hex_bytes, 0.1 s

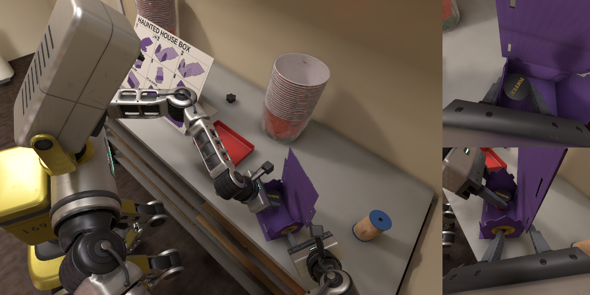R 258 647 237, 0 62 78, 87 -39 31, 51. L 199 673 350, 70 69 21, 29 0 -96, 51. Base. Camera 716, 5 78 62, 100 -6 0

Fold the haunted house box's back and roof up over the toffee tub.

8008008008008008008AB800800800800800800E5C800800800
